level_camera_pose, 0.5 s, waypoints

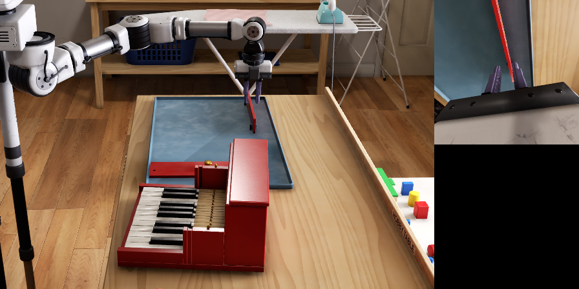R 119 746 2041, 0 100 -1, 100 0 4, 24. Base. Camera 843, 1 40 91, 100 -1 0
R530686760500600499600500504024 B500500500

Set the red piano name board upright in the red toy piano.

R530693779500600499600500504024
